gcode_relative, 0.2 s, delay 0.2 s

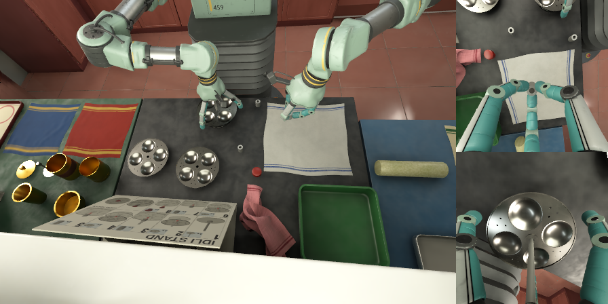R 383 -54 44, 0 0 -100, 9 -100 0, 142, tips 0 -91 141, 79 45 141, -78 45 141. L 494 200 171, -4 -23 -97, -93 -33 12, 12, tips 0 14 146, 13 -7 146, -12 -7 146. Base. Camera 905 123 751, -43 -14 -89, -9 99 -12

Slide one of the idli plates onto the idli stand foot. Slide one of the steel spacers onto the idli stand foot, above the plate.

T1 G91 G1 X-0.4 Y0.1 Z34.8 A0.0 B0.1 C1.1 S141.7
T2 G91 G1 X-7.3 Y-15.9 Z0.1 A0.0 B0.0 C0.0 S0.0
